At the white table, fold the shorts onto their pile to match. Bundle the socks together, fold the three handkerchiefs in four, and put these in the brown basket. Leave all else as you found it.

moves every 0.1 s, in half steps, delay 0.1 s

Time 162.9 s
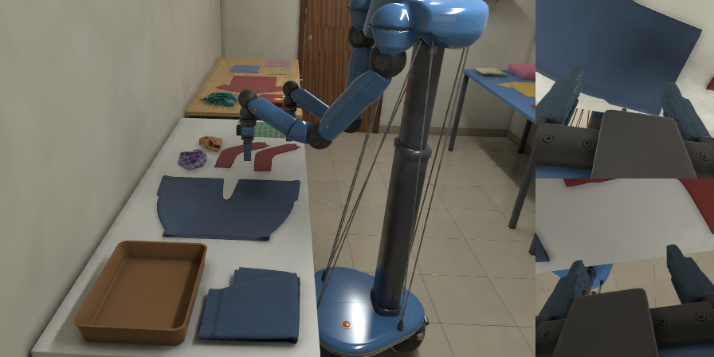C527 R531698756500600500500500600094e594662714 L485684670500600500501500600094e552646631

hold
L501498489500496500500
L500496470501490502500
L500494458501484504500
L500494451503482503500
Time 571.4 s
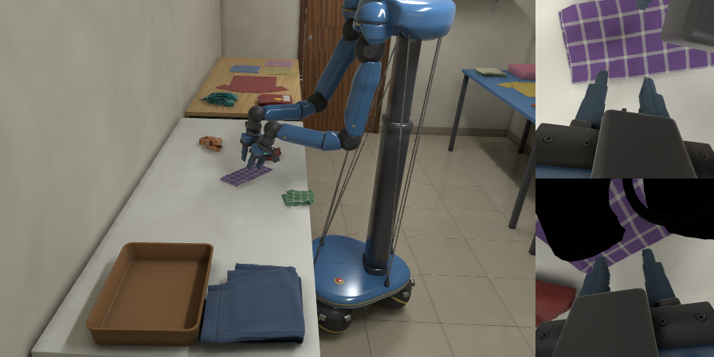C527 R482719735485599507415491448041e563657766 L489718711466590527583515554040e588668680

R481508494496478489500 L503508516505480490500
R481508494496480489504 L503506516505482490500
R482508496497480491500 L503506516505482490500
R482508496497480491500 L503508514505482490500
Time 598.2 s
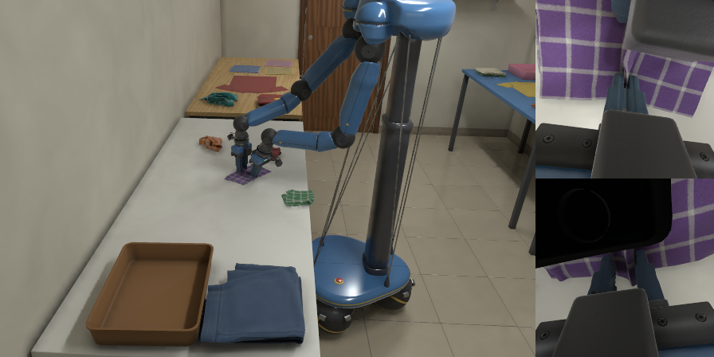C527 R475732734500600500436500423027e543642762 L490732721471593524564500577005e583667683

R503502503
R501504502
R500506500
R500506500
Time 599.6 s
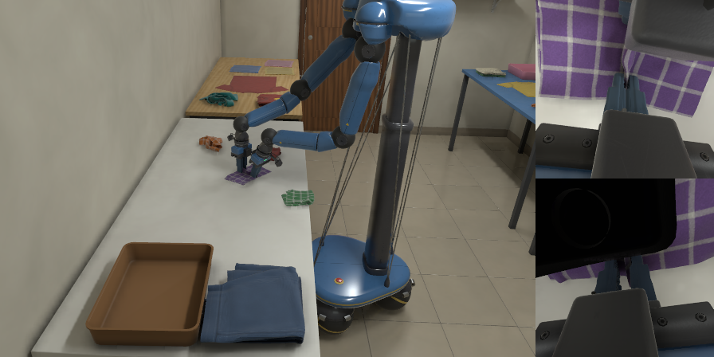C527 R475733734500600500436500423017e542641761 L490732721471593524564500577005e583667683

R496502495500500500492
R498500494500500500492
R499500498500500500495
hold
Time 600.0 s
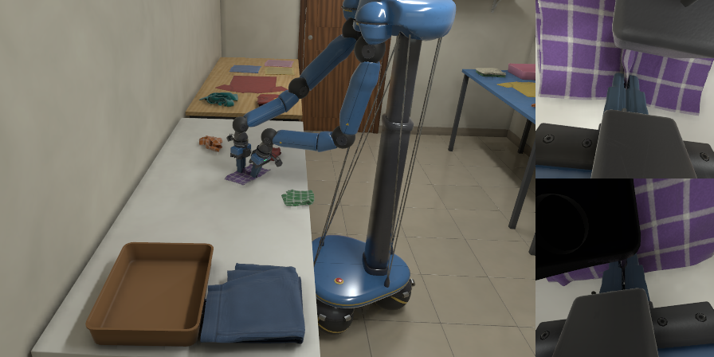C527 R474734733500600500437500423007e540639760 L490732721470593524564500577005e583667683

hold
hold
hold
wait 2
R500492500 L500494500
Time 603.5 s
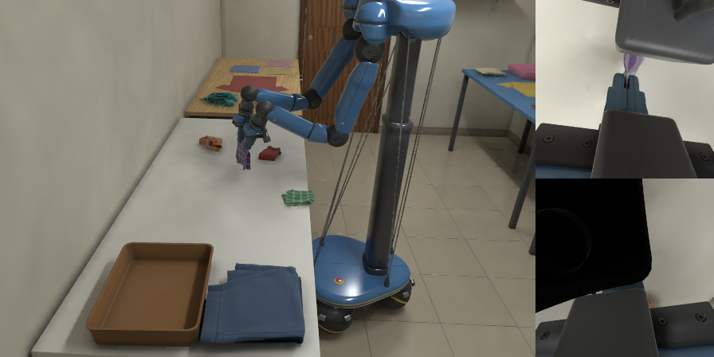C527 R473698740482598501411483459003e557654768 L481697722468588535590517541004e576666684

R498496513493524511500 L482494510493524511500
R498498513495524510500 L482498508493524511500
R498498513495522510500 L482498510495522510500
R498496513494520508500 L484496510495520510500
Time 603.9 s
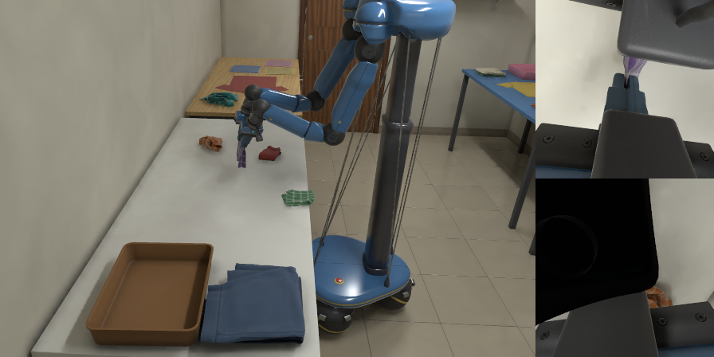C527 R473697743474596500406474477003e561657770 L477696724467587536594526523004e572665685

R499498511494520508500 L486496509495520510500
R499498511495520510500 L486498509494518508500
R499498511496518508500 L486498507494518508500
R499498511496516508500 L487498506496518508500
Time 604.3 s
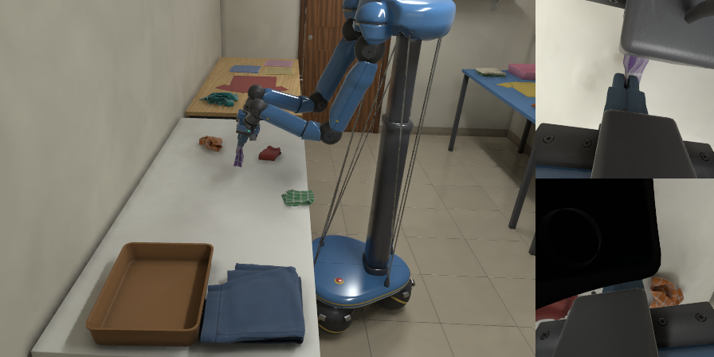C527 R473697746467595501406468492003e564659772 L474696726467586538594533508004e569664686

R499498509496516508500 L487498506496516508500
R499498509496514506500 L489498506496514506500
R500498506497508503500 L495498504497508503500
hold
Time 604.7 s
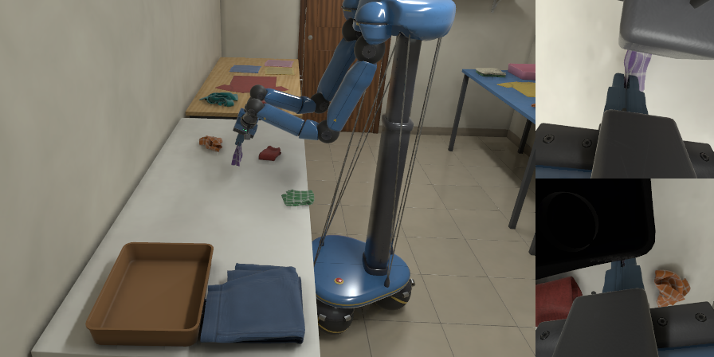C527 R472696747463593501407463503003e567660773 L471695728467586539593537496004e567663686

hold
hold
hold
hold
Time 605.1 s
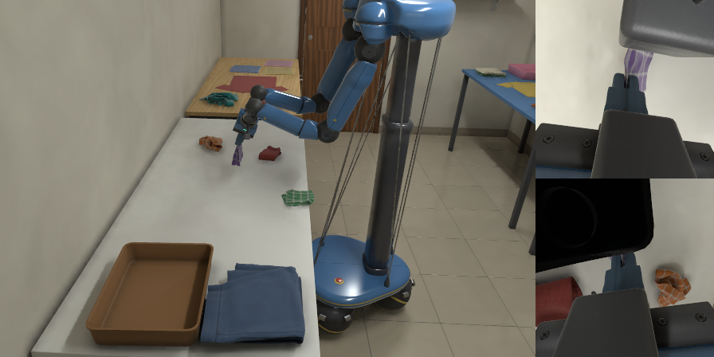C527 R472696748463593501407463504003e567661773 L471695728467586539593538496004e566663686

hold
B496502500
B487506500
L502498499 B475512500
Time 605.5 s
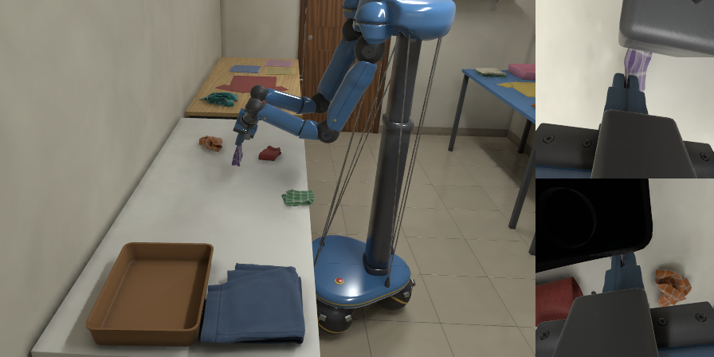C527 R473697747463593501407463504003e567661773 L472696727467586539593537496004e567663686

B464517501
B455521501
B451522501
R506496498501502502500 B451522501
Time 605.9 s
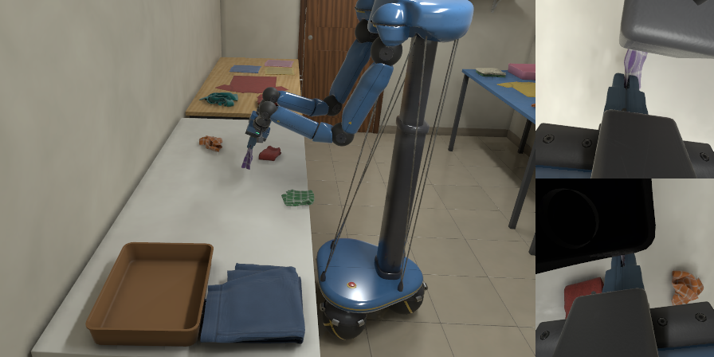C527 R489696738463593501407463504003e581661766 L488696719467586539593537496004e581663679

B455521501
B463518500
B473513500
B485507500
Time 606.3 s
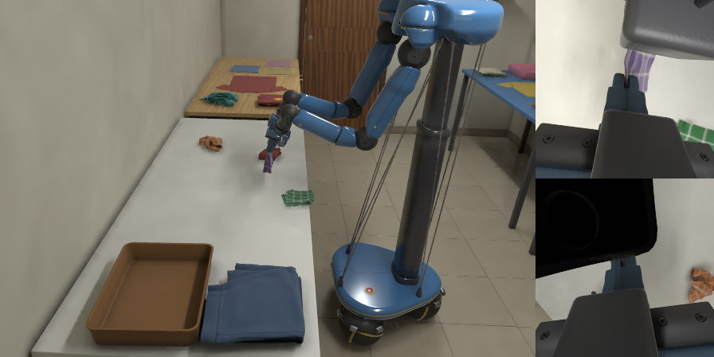C527 R509696728462593502408462504003e602661755 L508695708466586539592538496004e601663668

hold
hold
B500500500
hold
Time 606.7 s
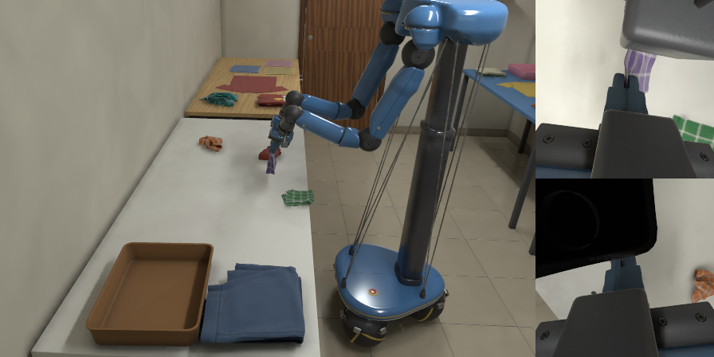C527 R510696727463593502407463504003e605661753 L509695708467586539593538496004e605663666

hold
hold
hold
hold
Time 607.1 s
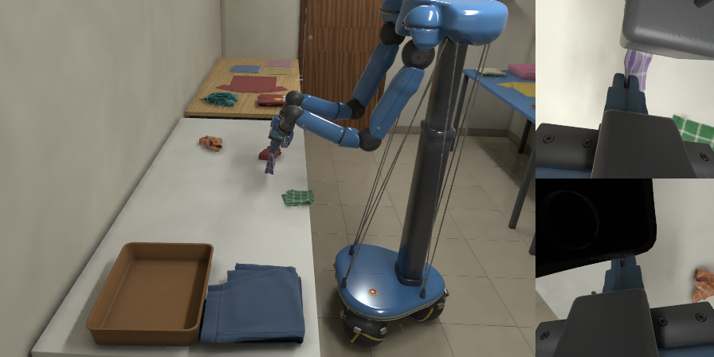C527 R511696727462593502407462504003e605661753 L510695707467586539593538496004e605663666

hold
hold
hold
hold
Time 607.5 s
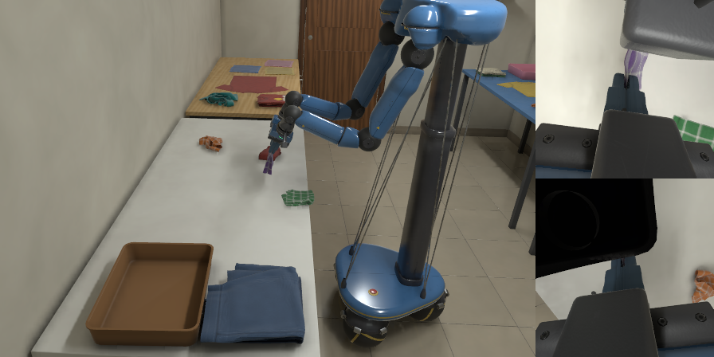C527 R511696727463593502407463504003e606661753 L509696708467586539593537496004e605663666

hold
hold
hold
hold
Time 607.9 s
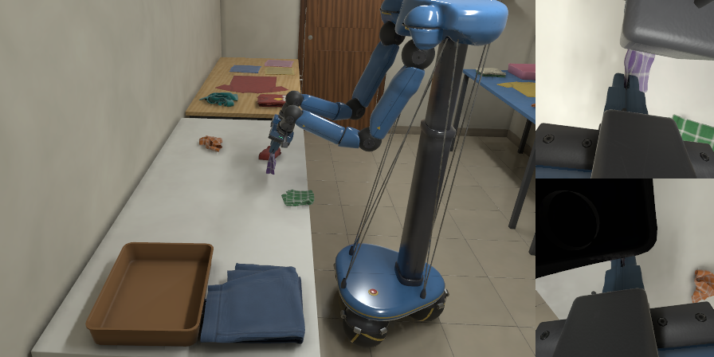C527 R511696727463593502407462504003e606661753 L510695707467586539593538496004e605663666

hold
hold
hold
hold
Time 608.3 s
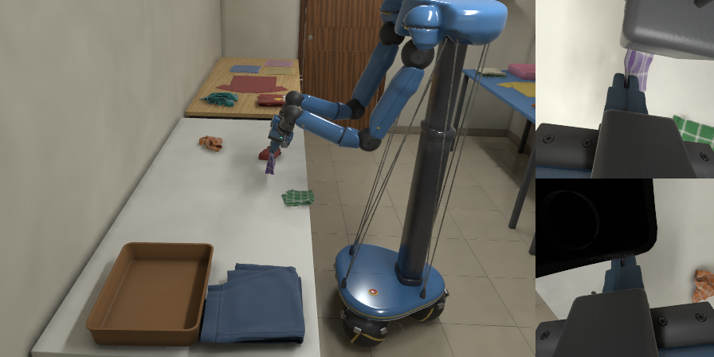C527 R511696727463593502407463504003e605661753 L510695707467586539593538496004e605663666

hold
hold
hold
hold
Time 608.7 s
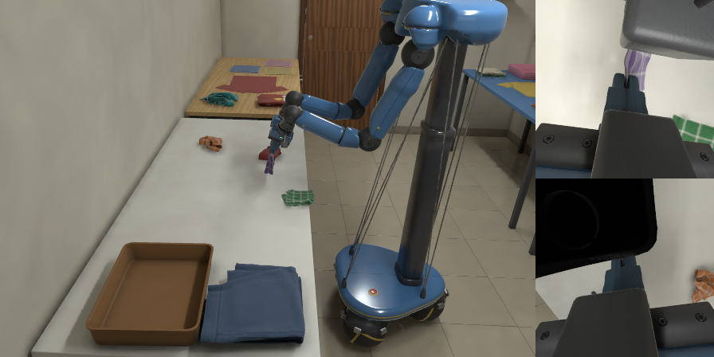C527 R511696727463593502407463504003e606661753 L510695707467586539593538496004e605663666

hold
hold
hold
hold
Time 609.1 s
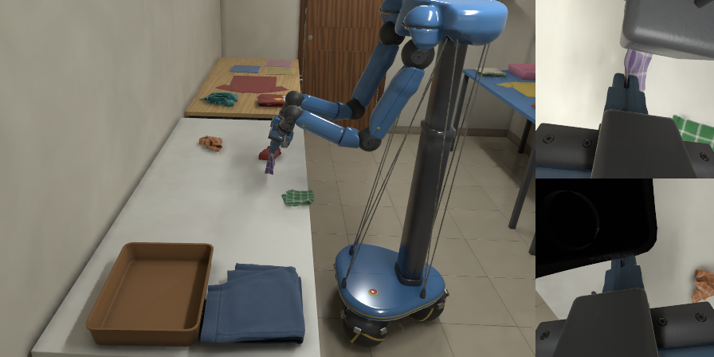C527 R511696727463593502407463504003e606661753 L510695707467586539593538496004e605663666

hold
hold
hold
R500502500 L500500500
R499512503501500502500 L499512503
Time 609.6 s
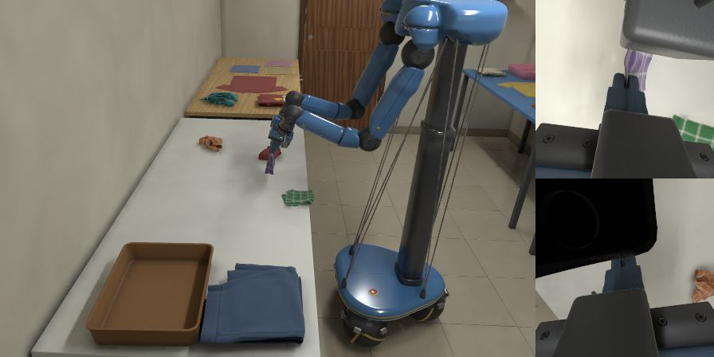C527 R511696727463593502407463504003e606661753 L510695707467586539593538496004e605663666

R496522506 L497522503501500502500
R496528506499500503500 L497528503499500504500
R495528504 L498530505
R499528504499500504500 L501528504499500503500
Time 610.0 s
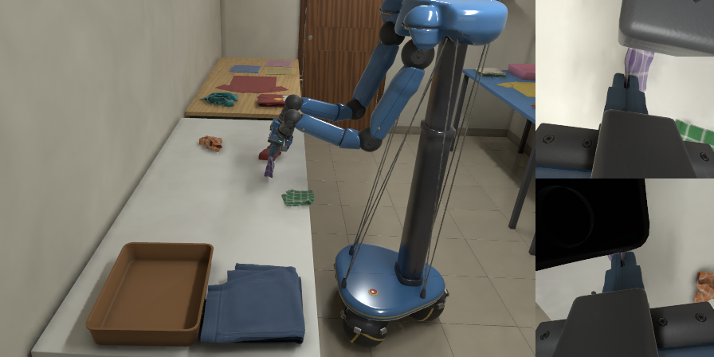C527 R510701728461592501408461504003e606661754 L509700708465585539592539496004e606663666

R506528504500500506500 L505526502499500504500
R511526502501500508500 L511526502501500510500
R517524500502500512500 L520524502500500513500
R525522500501500515500 L527522499501500515500
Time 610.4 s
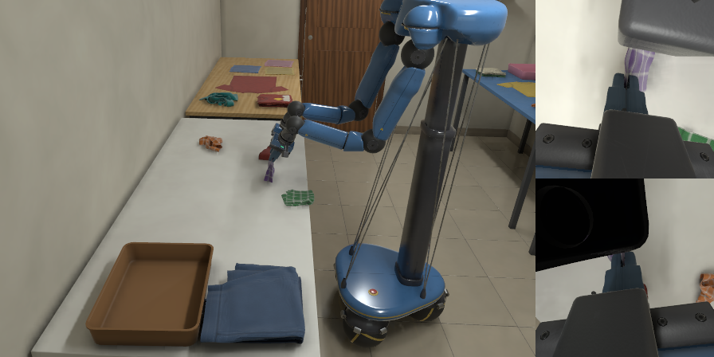C527 R511708729457590502410457504003e610663755 L511707709461584539590544496004e609664666

R532520500499500515500 L529518499501500515500
R535520498501500515500 L534518499501500515500
R535518498501500515500 L537518498501500515500
R537518498501500515500 L539518497501500515500
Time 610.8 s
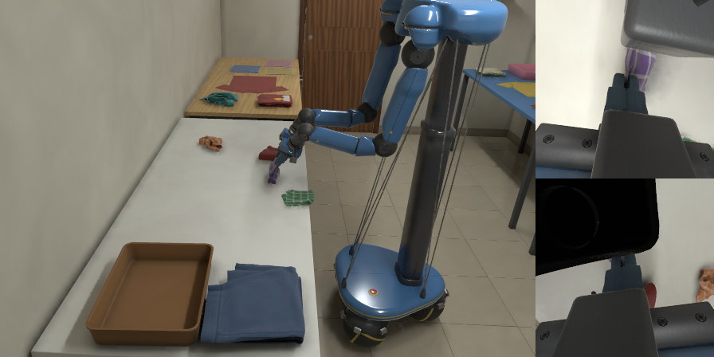C527 R518712729447585502415447504003e621666758 L517711708452579539585553496004e621667663

R539518497501500515500 L540518499501500515500
R542518498501500515500 L540518499501500515500
R542518498501500515500 L540518499501500515500
R540520499500500513500 L540520499500500513500
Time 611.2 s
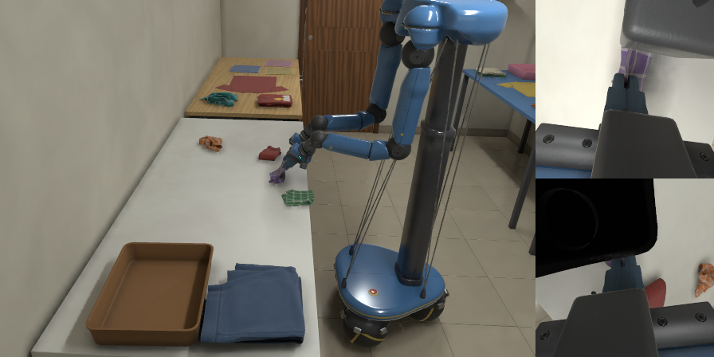C527 R527716728438578503422438503003e633668762 L526715708444573539578562497004e633669660

R538522500499500511500 L540522499501500510500
R537522498499500511500 L537522498501500510500
R535522498501500510500 L535522498501500510500
R534522499501500508500 L535520498501500508500
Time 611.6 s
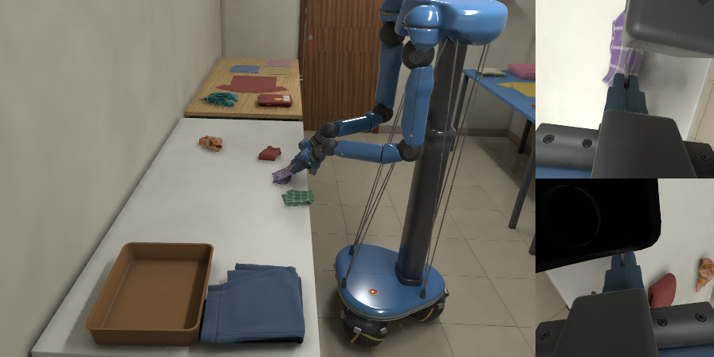C527 R535721728431573503428431503003e642669767 L535720708438567540573569497004e644668656

R534522499501498508500 L534520499501500508500
R534522499501500508500 L532520500501500508500
R531520498501500508500 L532520500501500508500
R529518499500500506500 L529520499500500506500
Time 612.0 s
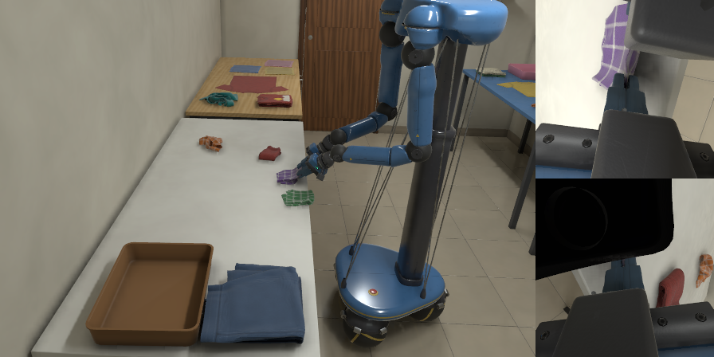C527 R543726727427568503432427503003e648668771 L542725708434563540568573498004e651667652

R527518499499500504500 L527520499
R525520500 L525518498499500503500
R523518499501500502500 L525518498499500503500
R523516499501500502500 L525516500501500504500
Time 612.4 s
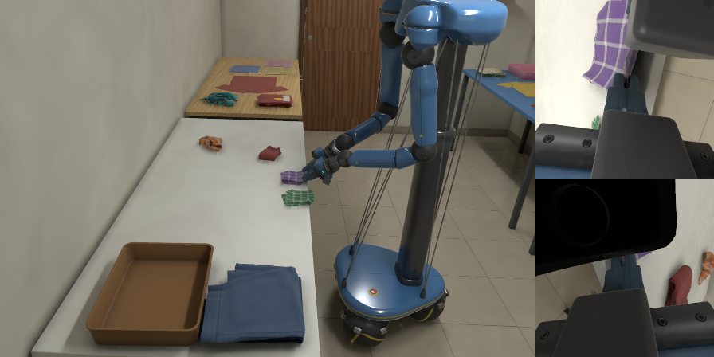C527 R549730727425566503434425503003e651668775 L548729707432561540566575497004e655666649

R523516500499500503500 L523514499
R515510501 L515510499
hold
hold
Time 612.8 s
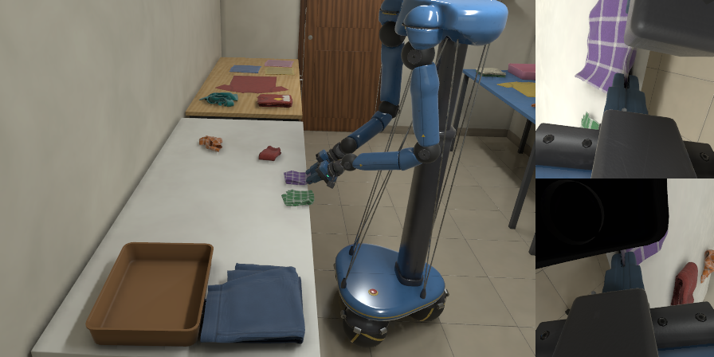C527 R553733727424564503436424503003e652667777 L552732707431560540565576498004e657666647

hold
hold
R497498499500500500510 L498496501498500501504
R496496499500500500509 L496494501498500501508
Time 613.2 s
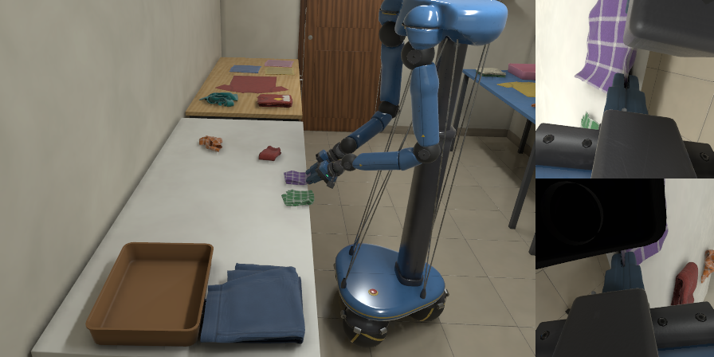C527 R552733727424565503435424503003e652667777 L552732707431560540565576498004e657666647

R496496499 L496494499
R496496501500500500515 L496496499500500500509
R496496501 L496496499
R496496499 L496496501
